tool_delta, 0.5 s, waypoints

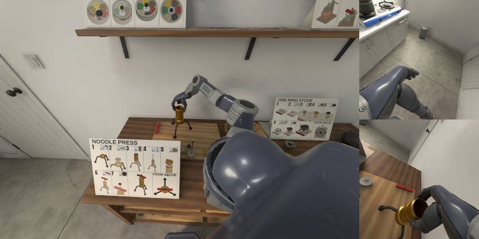R -1 476 668, -1 100 0, -93 -1 36, 47, tips 15 14 124, 24 76 125, 6 77 126, -10 43 56, -22 42 51. L -557 252 -190, -19 70 69, 70 -40 59, 96, tips 15 12 123, 21 -106 124, 4 -106 125, -13 -107 122, -28 -104 102. Base. Head -47 40. Camera 685, 0 65 76, 100 0 0

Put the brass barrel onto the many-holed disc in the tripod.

R499501499500499528485t502530493i498485497m500485496r500499500l500500500 L500500500 B500500500 E500500
